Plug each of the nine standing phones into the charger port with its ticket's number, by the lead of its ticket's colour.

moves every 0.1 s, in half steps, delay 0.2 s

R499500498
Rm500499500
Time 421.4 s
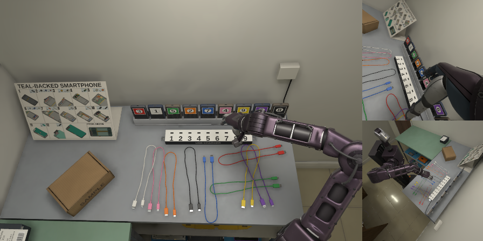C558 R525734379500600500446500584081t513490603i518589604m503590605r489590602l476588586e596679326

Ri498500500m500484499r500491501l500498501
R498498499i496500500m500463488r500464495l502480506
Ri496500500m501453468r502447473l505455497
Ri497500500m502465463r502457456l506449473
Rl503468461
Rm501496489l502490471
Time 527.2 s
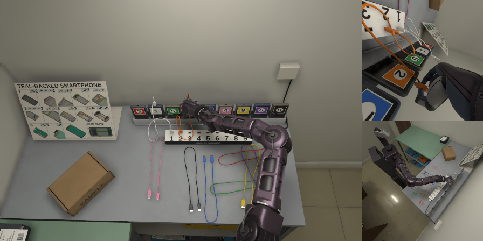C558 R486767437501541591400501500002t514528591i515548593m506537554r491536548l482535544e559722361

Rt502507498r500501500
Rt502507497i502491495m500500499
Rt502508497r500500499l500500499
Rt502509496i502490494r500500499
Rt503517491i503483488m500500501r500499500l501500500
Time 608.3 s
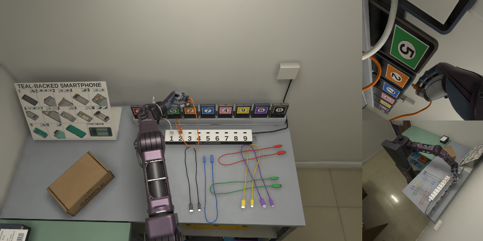C558 R484765435598520499501498600002t512532604i520546605m505547604r491536547l482535543e456716358

R499502496
R499504496
R499504496
R499506498t504523490i497490496
Rt505526488i497488495m498488493
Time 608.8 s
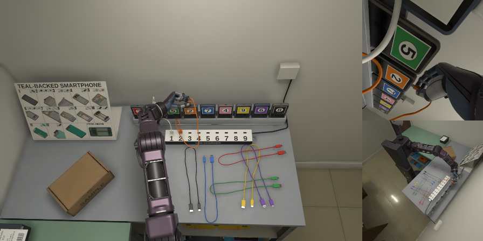C558 R484766435598520500501497600002t511532604i520545605m506547605r491536547l482535543e456717359

Rt506528485i497487494m498486492
Rt506529484i496486493
hold
Rt507529485
hold
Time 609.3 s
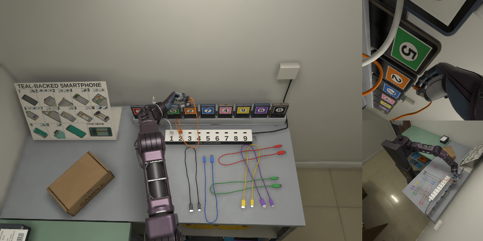C558 R484766435598520500501497600001t511533604i519545605m506547604r491536547l482535543e456717359

hold
R501502496504500499500t509538474i499479488m498481487
R501504496508500498500t510540471i498477487m498479486
R498506494511500496500t510541471
R498508494510500497500
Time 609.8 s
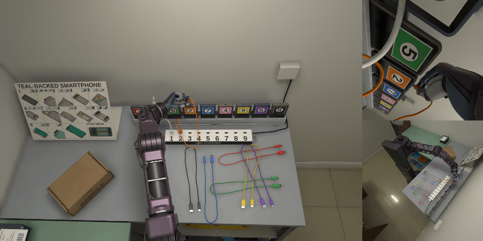C558 R484766435598519500501495600001t511533604i518546605m505547604r491536547l482535543e456718359

R501510496506500498500
R501512496
Rt512541470i495479488m499478485
R499510498500500500500
hold
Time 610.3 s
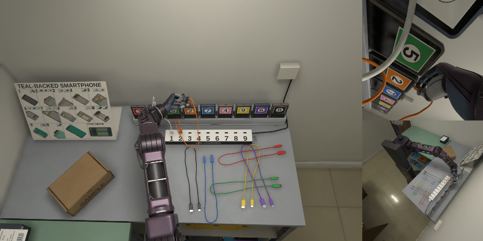C558 R484767435599517501501489599000t510533604i520545605m505547604r491536547l482535543e456720359

hold
hold
R501510496502500501500t514545461i494475484m499475481
R501510496504498501500t514546459i494474484m498474481
R501512496506494500500t514546458i494474483m498474480
R501512496504492501500
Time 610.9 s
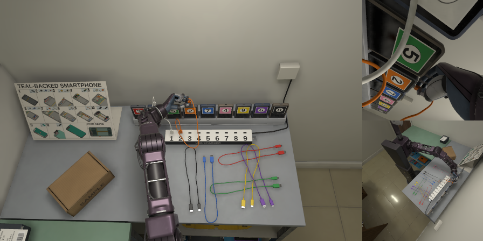C558 R484767435599517501501488599000t510533603i519545605m505547604r491536547l482535543e456720359

R499514498502502501500m498473480
R500514500503514503500
R500514500501510502500
R501514498499498502500
hold
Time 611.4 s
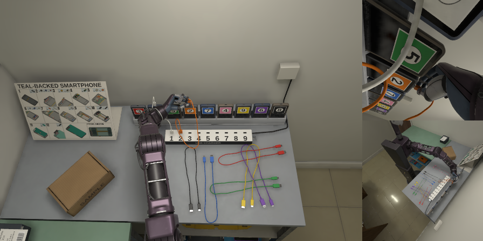C558 R484767435599516502501483598000t510534603i519545605m505547604r491536547l482535543e456722359

R503512495
hold
hold
R501512498499500502500
R501512498499498504500
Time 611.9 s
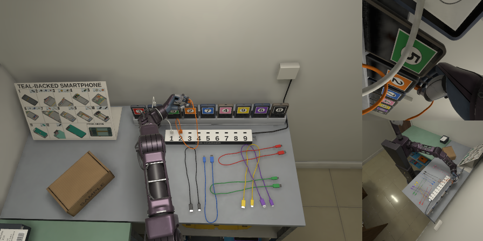C558 R484767435599516502500482598000t510534603i519545605m505547604r491536547l482535543e456722359

R501514498499494504500
R501514496497492505500
R501514498497502505500
R502516499497516503500
R502516499499512502500
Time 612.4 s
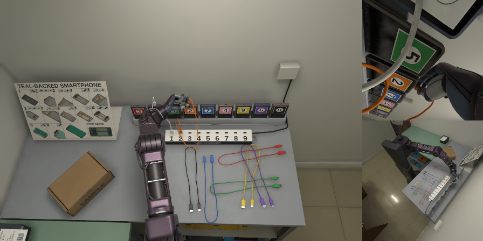C558 R484767435598518506497482598000t510534603i519545605m505547604r491536547l482535543e456719359

R501516498499500502500t516546459i494473482m498473479
R503516495497492503500
hold
hold
hold
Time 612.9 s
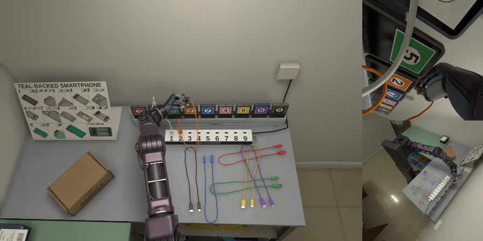C558 R484767435598519503501482598000t510534603i519545605m505547604r491536547l482535543e456721359

R501516498494500502500
R501516498492500502500
R501516498490500501500
R501516498490500501500
R501516498490500501500
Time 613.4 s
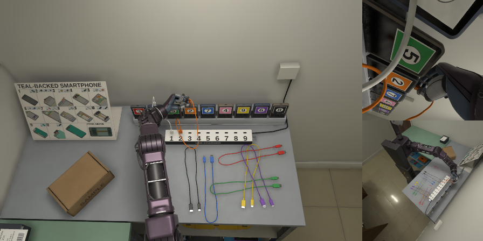C558 R484767435598519502501484599000t510534603i519545605m505547604r491536547l482535543e456720359

R501516498490500503500
R501516498495500504500
R501516498501500502500
hold
hold
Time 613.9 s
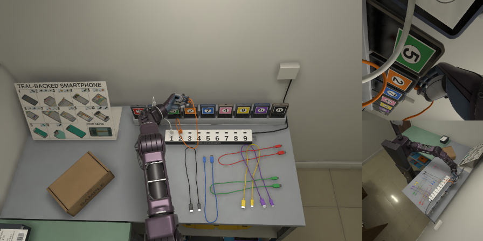C558 R484767435598519501501489599000t510534603i519545605m505547604r491536547l482535543e456720359

hold
R501514498500500506500t516546458m498472478
R503514497501500510500
R503514497500500513500
R503514495500500513500
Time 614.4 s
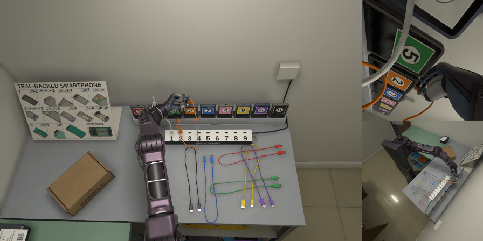C558 R484767435598520502501487599000t511533603i519545605m505547604r491536547l482535543e456720359

R501514498500500513500
R501514498499500511500
R501516498499500504500
R499516496499500496500
hold
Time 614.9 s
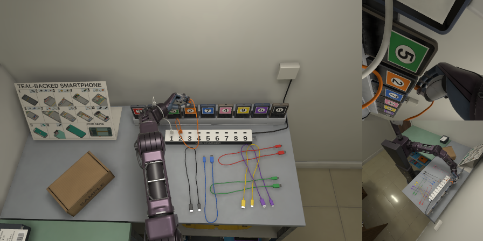C558 R485767435596528502502485599000t511533603i519545605m505547604r491536547l482535543e456717359

hold
R501516498
hold
hold
R499516498494500500500
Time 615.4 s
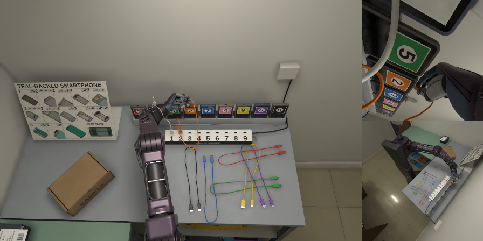C558 R485767435597525502501485599000t511533603i519545605m505547604r491536547l482535543e456718359

R499518498491500499500
R499518496497498497500
R499520496504496499500
R501520498501500504500
R502520499494508508500t512546458m498475482
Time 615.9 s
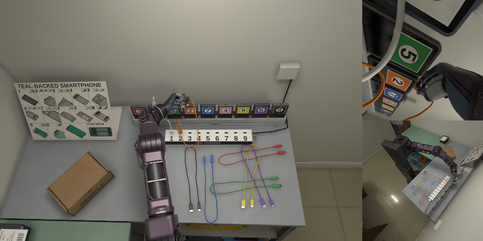C558 R484767435597522503500486599000t511533603i519545605m505547604r491536547l482535543e456718359

R501520498494506506500
R499520498497500503500
R499516496500496500500
Rt516545459i494475484m498473481
hold
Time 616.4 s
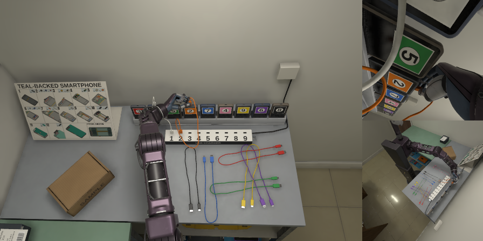C558 R485768435597524501502486599000t507534602i519544604m505548605r491536547l482535543e456719359

hold
R501512496502500501500
R501512496508500500500
R499512498510500499500
R499512498510500499500
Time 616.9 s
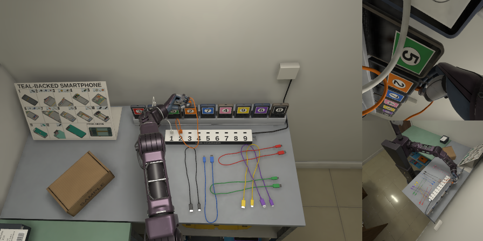C558 R485768435597524503501483599000t507535602i519544604m505548605r491536547l482535543e456719359

R499512498508500500500t517545459m498472479
R501510498506500500500
hold
hold
hold
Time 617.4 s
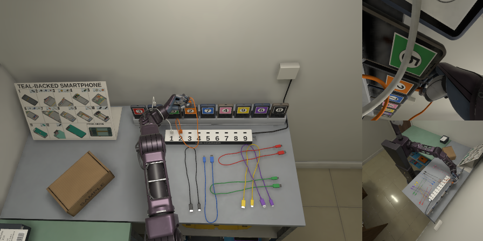C558 R485769436597522505501475597000t506535602i519543604m505548605r491536547l482535543e456721359

R499504496t510528485i497487493m499484491
R499500498t501500500i500499500m500499500
Rt500498500i500502500m500502500
Rt500497500i501504500m501504500
R501498496t503492500i501509500m500508500r500500501l500500501
Rt506491501i501511500m500507500r500498505l501498503
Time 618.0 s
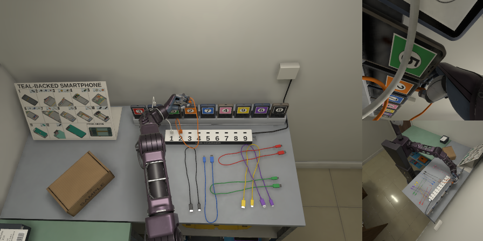C558 R485769436597522505501475597003t505531603i519545605m505550605r491536547l482535543e456721359

R499494496489502499500i500507501m500502500r500499503l500499503
R499494496479502500500t504498501r500498504l501498503
R499492496475502499500r500498503l500499504
R499492496477502501500
R499492496477502501500r500500502
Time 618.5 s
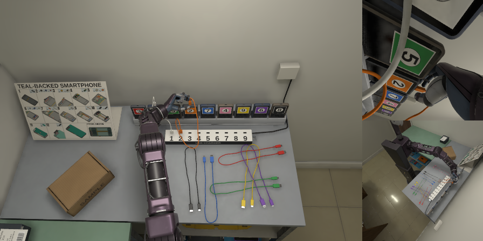C558 R485768435597523502502484599020t511523604i520555605m505555605r491534552l482533546e456720359

R499494496479502500500l501500501
R499496496485502500500l501500501
R499498496494500500500r500500501
hold
hold
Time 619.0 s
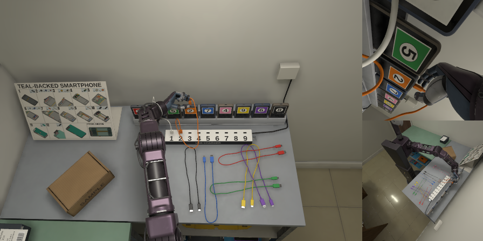C558 R484767435597523496504500600019t512524604i520555605m505555605r491534554l482533550e456718359

hold
R502498499501500498500t501504501i500494500m500495500
R504500501501500496500
Rt501504500i500494500m500495500
Rt500506500i500494500m500495500
Rt500506500i500494500m500495500
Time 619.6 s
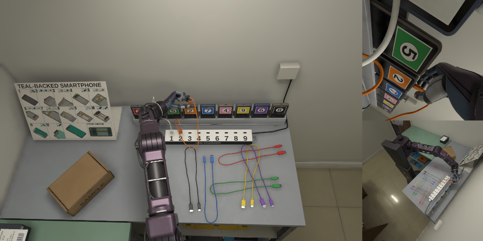C558 R485767435598521497503500600012t512526605i520551606m505552605r491533555l482533550e456718359

Rt500505500i500494500m500495500
Rt501511496i499493497m500495497
Rt504533482i496483491m499485491r500501498l500501498
R499498496506500500500t509547463i493475484m498477483r500500497l500500498
R498500494513500500500t511548456i493472481m498475481
